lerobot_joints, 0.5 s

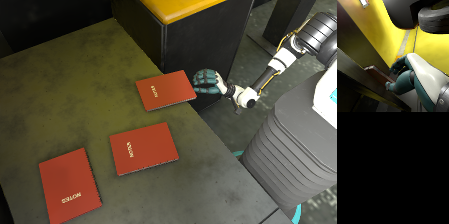R joints -47 22 108 48 75 -32, 220 -424 907, 87 -49 -5, 4 -3 100, 30, tips 15 24 124, 21 69 126, 4 69 126, -12 70 122, -27 73 109. Torso joints 358. Camera 723 51 1730, -34 -44 -83, -82 56 4
{"j1.pos": -46.7, "j2.pos": 22.1, "j3.pos": 108.0, "j4.pos": 48.5, "j5.pos": 74.7, "j6.pos": -32.2, "grip.pos": 32, "thumb_x.pos": 15.2, "thumb_y.pos": 23.6, "thumb_z.pos": 124.5, "index_x.pos": 20.9, "index_y.pos": 68.8, "index_z.pos": 125.6, "middle_x.pos": 4.2, "middle_y.pos": 68.8, "middle_z.pos": 125.8, "ring_x.pos": -12.4, "ring_y.pos": 69.8, "ring_z.pos": 121.6, "little_x.pos": -27.4, "little_y.pos": 72.7, "little_z.pos": 109.5, "t1.pos": 358.4}

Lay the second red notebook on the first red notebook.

{"j1.pos": -42.3, "j2.pos": 25.6, "j3.pos": 106.2, "j4.pos": 52.8, "j5.pos": 72.8, "j6.pos": -34.3, "grip.pos": 19, "thumb_x.pos": 15.3, "thumb_y.pos": 28.6, "thumb_z.pos": 124.5, "index_x.pos": 20.9, "index_y.pos": 63.7, "index_z.pos": 125.7, "middle_x.pos": 4.2, "middle_y.pos": 64.2, "middle_z.pos": 125.8, "ring_x.pos": -12.4, "ring_y.pos": 64.9, "ring_z.pos": 121.6, "little_x.pos": -27.4, "little_y.pos": 66.8, "little_z.pos": 109.5, "t1.pos": 358.4}
